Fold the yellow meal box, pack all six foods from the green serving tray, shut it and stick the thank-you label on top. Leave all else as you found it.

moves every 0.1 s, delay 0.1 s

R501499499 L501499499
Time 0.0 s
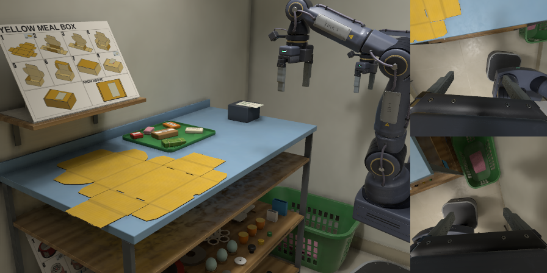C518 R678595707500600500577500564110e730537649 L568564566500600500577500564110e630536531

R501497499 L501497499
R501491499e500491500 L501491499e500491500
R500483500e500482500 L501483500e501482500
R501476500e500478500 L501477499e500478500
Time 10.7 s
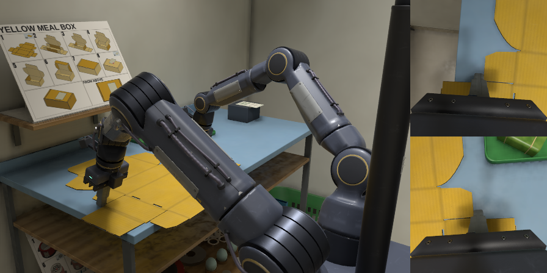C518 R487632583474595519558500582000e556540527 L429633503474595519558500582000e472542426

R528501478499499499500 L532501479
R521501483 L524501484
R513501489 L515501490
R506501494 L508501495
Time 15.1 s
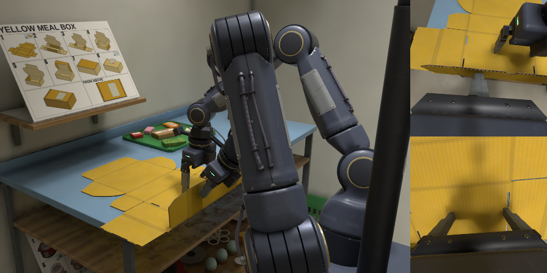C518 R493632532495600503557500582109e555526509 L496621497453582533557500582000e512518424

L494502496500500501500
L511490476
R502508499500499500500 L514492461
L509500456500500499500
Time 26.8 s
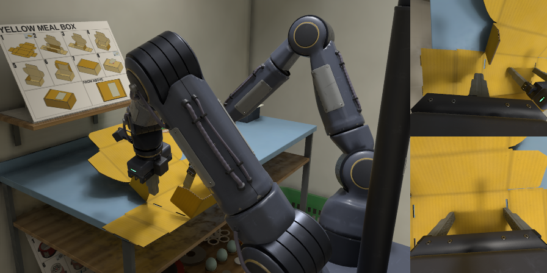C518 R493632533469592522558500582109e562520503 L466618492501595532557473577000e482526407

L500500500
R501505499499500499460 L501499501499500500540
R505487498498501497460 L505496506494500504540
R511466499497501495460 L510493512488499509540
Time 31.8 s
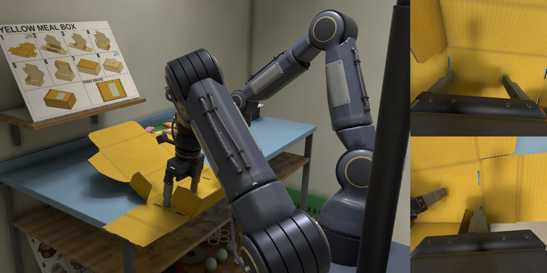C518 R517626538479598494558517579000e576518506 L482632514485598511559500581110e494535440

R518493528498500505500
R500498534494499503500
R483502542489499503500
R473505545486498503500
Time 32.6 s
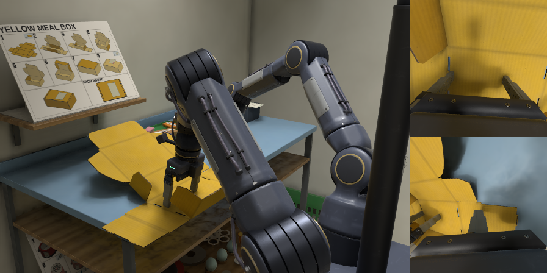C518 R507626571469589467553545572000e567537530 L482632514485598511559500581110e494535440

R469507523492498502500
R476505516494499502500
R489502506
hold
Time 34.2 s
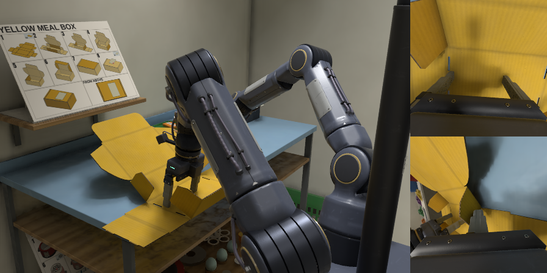C518 R496622558445572457543568559000e571540535 L482632514485598511559500581110e494535440

R485501475515507500500
R482507479516506499500
R480513484517506499500
R481517490516505500500
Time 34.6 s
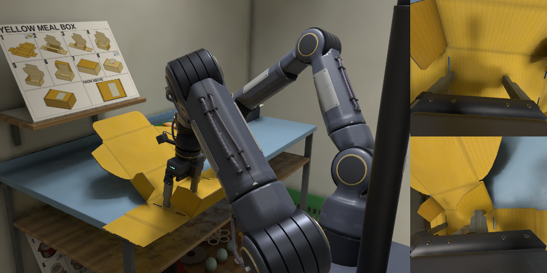C518 R489624548443580481550553569000e572529523 L482632514485598511559500581110e494535440

R488512494510503500500
R495505498
R498502500
R500499501499500500500
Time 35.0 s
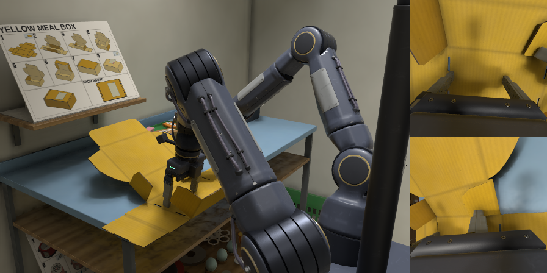C518 R485629546442581493553544573000e568528521 L482632514485598511559500581110e494535440

R507489505493498500500
R513478511487496500500
R516479516485494501500
R516485520484493501500
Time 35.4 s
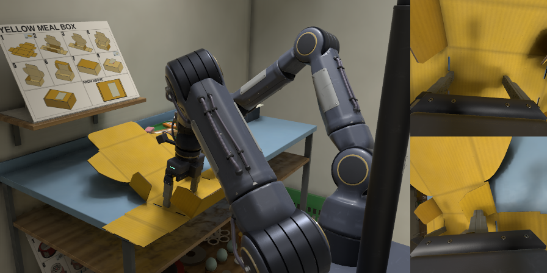C518 R488623550443579480550553568000e571528522 L482632514485598511559500581110e494535440

R512491524485493500500
R509493527487494499500
R508492519494495494500
R507490507503495487500
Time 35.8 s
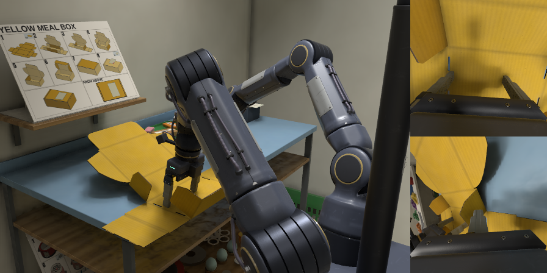C518 R494619561447574459545566560000e570537531 L482632514485598511559500581110e494535440

R508484498511494479500
R510481494516493473500
R507479492517493470500
R502481493514494469500
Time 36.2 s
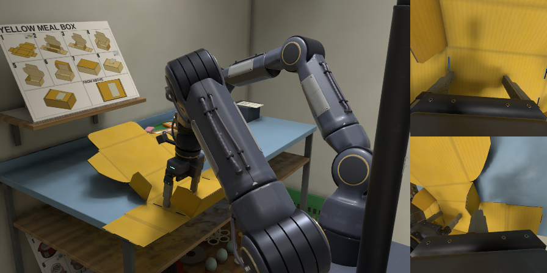C518 R498612560478593469556537574000e563534525 L482632514485598511559500581110e494535440

R494486495509495471500
R487491496504497474500
R486495496501498477500
R492498496500499487500
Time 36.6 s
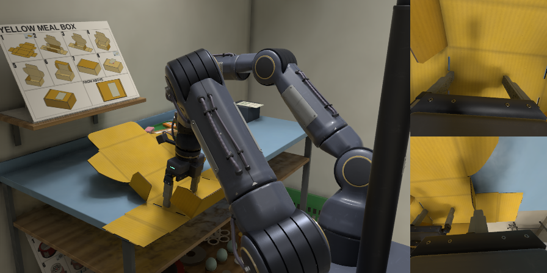C518 R494606558520596480560505580000e544540519 L482632514485598511559500581110e494535440

hold
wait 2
R500500499500500500540
R500500499500500500540
R500500499500500500540
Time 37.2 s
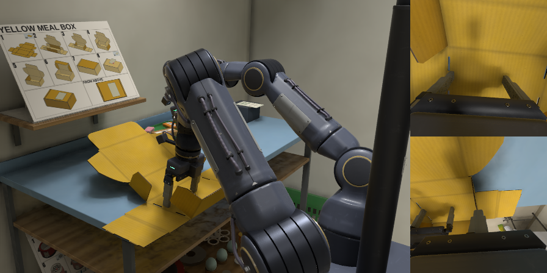C518 R493606558527594480559500580000e537547519 L482632514485598511559500581110e494535440

R500499500500499500540
R500499500500500500537
hold
R501500499
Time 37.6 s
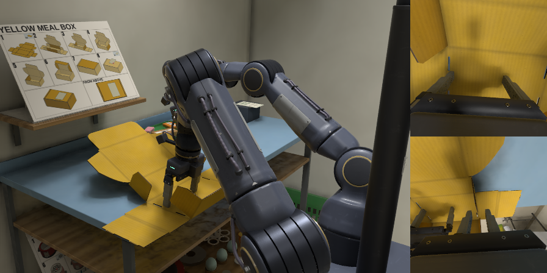C518 R493606558527594480559500581036e537548519 L482632514485598511559500581110e494535440

hold
R500504499
R498517498501500501500
R496529498502500502500
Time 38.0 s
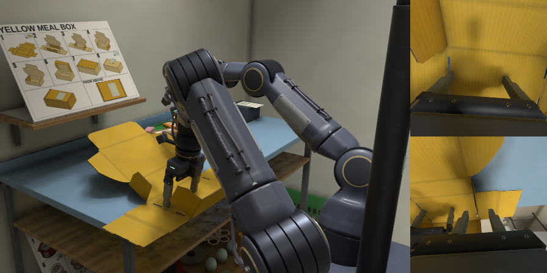C518 R493607558527594480559500580044e537548519 L482632514485598511559500581110e494535440

R494532499
R493528499
R496516499
hold
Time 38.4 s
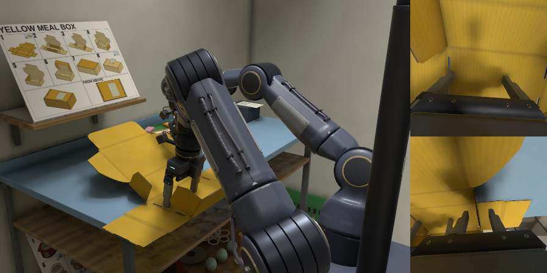C518 R490620557526595481559500580044e535551520 L482632514485598511559500581110e494535440

hold
hold
R500499500500500501460 L500507499500500500460
R500499500500500501460 L500507499500500500460
R501500499500500500460 L500507499500500500460
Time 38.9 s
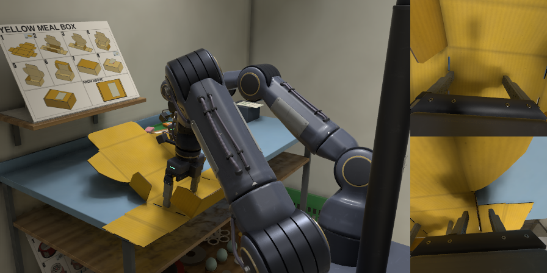C518 R490621557525595481559500580044e535551520 L482632514485598511559500581110e494535440

L500507499500500500460
R500499499500500500460 L500507498500500500464
hold
hold
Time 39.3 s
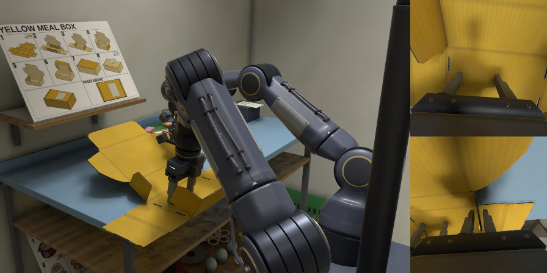C518 R490621557525595481559500580012e535551520 L482632514485598511559500581071e494535440

hold
hold
hold
R502499500502500502500
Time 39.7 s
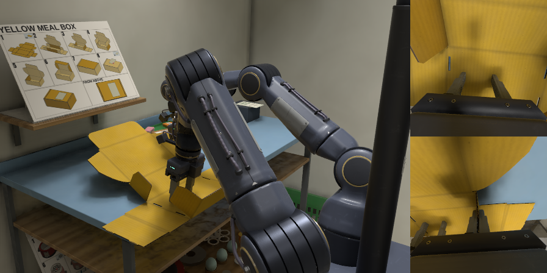C518 R490621557525595481559501581002e535551520 L482632514485598511559500581058e494535440

R504499498507500509500
R507499495512500515500
R509499494515500518500e536451477 L501498498501500502500
R510500493515500520500e539457477 L502484497504500505500
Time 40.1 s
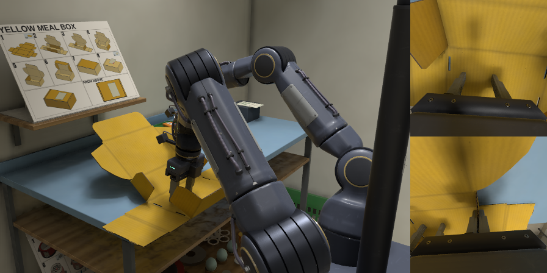C518 R491621556509599493559500581002e543539516 L482632514485598511559500581057e494535440

R511502492516500521500 L502470495507500509500
R511503492516500522500 L503463493508501511500
R511505492515500521500 L503465489508501511500
R510506492515500520500 L503467485509500512500
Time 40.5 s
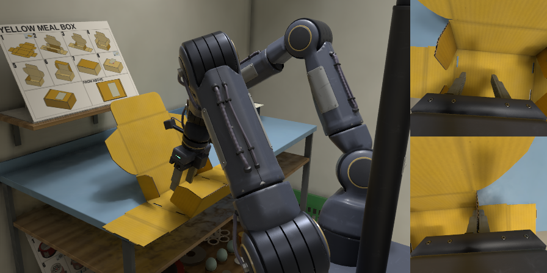C518 R495621553475595518559500581002e561522506 L483620511472594521560500580056e500526433

R509508492513500517500 L501470480510500513500
R507509493508500511500 L498474476509500513500
R505508495504500505500 L491485469508499512500
L484497464508499511500
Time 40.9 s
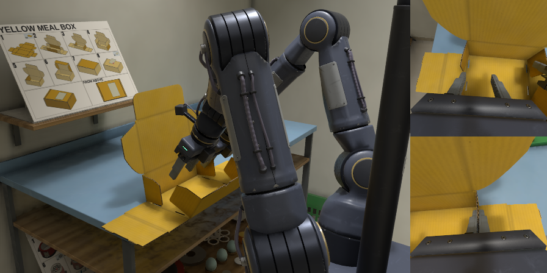C518 R498622551453581535560500580002e569517501 L482608502455583534560500580056e510516419

R502506497 L487502471505500508500
R502506497498499497500 L495501487
hold
hold
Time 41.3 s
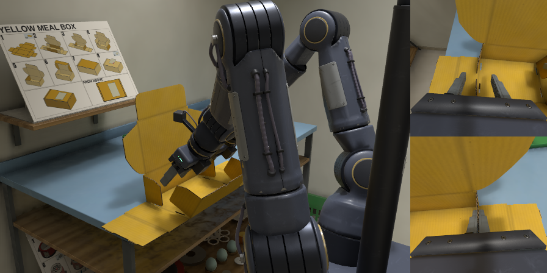C518 R498623551451580536559500580002e569517500 L478608493448576538560500580056e515513411

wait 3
L501499499
hold
hold
L501515500
L501531501e501507524
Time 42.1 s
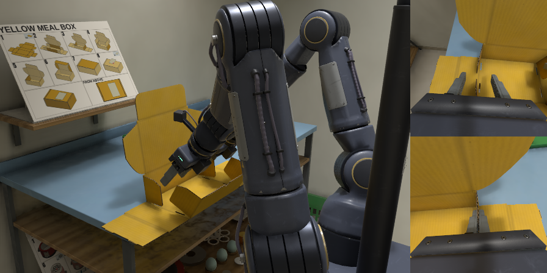C518 R498623551451580536559500581002e569517500 L478608493448576538559500581056e515513411

L501537501500501499500e503509530
L500534502e506510530
L495522505e502509523
L490508509
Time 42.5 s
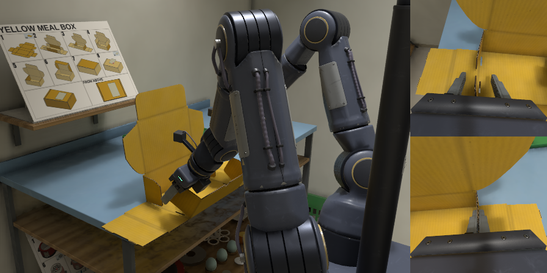C518 R498623551452580536559500581002e569517500 L478623494449577538560500580056e516517423

L487501511
L486500512
L485502512
L486502511
